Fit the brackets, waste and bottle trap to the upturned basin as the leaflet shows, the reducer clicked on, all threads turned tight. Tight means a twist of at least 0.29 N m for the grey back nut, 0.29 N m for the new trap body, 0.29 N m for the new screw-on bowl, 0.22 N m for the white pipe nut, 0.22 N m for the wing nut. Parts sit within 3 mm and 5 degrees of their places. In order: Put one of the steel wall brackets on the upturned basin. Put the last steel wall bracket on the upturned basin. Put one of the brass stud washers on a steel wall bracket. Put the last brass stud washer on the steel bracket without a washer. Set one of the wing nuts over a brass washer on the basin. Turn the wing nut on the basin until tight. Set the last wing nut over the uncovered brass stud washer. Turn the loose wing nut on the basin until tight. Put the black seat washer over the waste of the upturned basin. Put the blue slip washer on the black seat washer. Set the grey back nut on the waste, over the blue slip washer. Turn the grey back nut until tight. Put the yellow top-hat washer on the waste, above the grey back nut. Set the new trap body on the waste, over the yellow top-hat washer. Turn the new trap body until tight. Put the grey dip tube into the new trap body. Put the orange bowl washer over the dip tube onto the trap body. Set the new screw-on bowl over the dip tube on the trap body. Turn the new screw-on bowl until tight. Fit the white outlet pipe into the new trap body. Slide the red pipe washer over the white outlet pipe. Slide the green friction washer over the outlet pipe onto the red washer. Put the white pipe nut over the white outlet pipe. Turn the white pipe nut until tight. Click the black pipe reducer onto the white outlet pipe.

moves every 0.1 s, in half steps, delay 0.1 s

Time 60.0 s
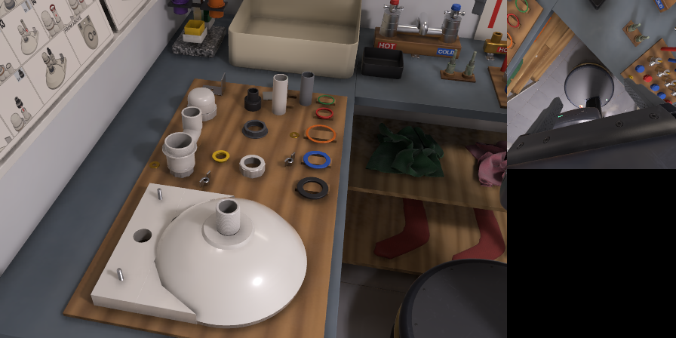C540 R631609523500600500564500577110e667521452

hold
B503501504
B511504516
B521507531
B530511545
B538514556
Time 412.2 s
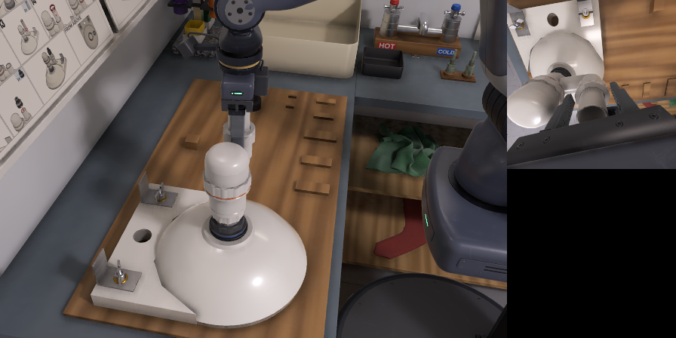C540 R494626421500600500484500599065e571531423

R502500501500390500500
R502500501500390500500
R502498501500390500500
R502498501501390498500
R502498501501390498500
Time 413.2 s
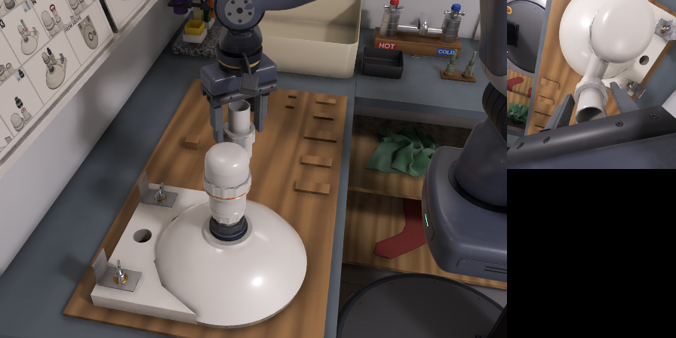C540 R494626421500600500422500438065e571531423

R502500501500388500500
R502498501501396498500
R502498501500434500500
R502498501500476500500
hold
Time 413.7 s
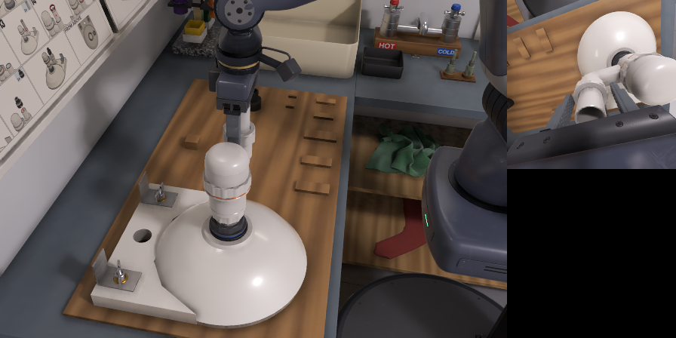C540 R494626421500600500482500402065e571531423

R502500501500500500484
hold
hold
hold
R502498501500508500500
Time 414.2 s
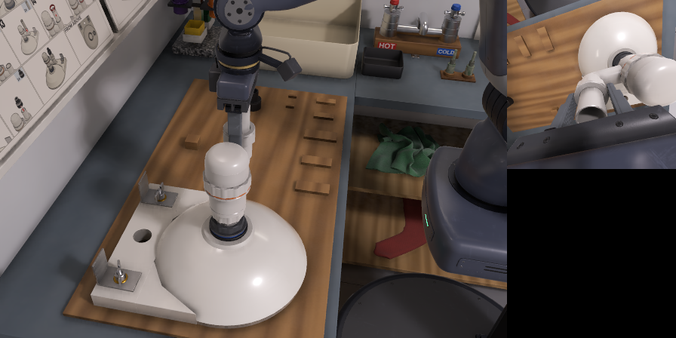C540 R494627421500600501482501402055e571531423

R502498501499548502494
R502498501499588502500
R502498501499608502500
R503498499499612502500
R501498498499612502500
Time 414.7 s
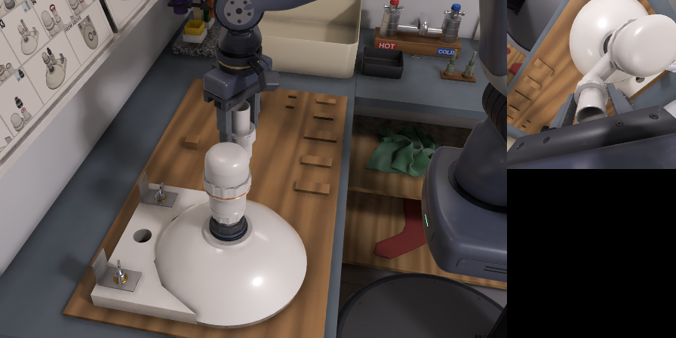C540 R494627421500600500426501433054e571532423

R501498498499610502500
R500498500499612502500
R500498500501612503500
R500498500501610503500
R500498500501612503500
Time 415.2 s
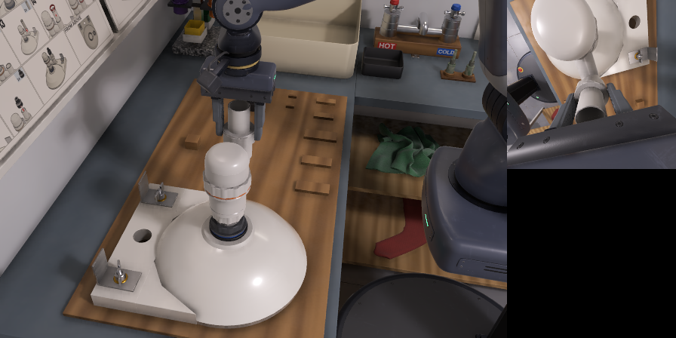C540 R494627421501600500405501530054e571532423

R500498500501612503500
R500498500501610503500
R500498500502610504500
R500498500503612502500
R500498500503612502500
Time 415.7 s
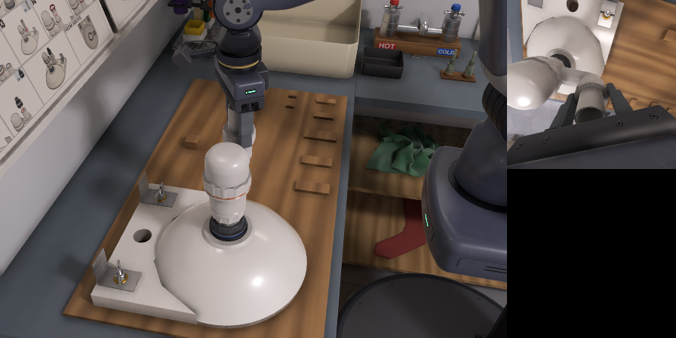C540 R494627421501600499489501599054e571532423

R500498500503610502500
R500498500503612502500
R500498500502612501500
R500498500502614501500
R502498501503612499500
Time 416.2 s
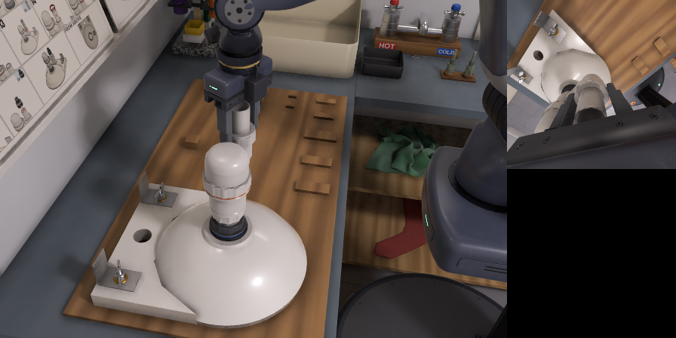C540 R494627421500600499580501559054e571532423

R502498501503612499500
R502498501503612499500
R502498501500610500500
R502498501500610500500
R502498501500610500500
